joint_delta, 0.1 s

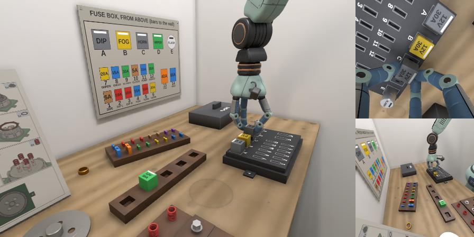R joints 38 20 119 7 35 -32, 313 -257 73, -1 -1 -100, 98 -20 -1, 16, tips 0 -34 146, 6 5 145, -6 5 145. Torso joints 273. Base. Camera 241 308 282, 44 -84 -31, -89 -45 -4

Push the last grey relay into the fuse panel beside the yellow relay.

R497508501498492502485t500518493i484490488m515490489
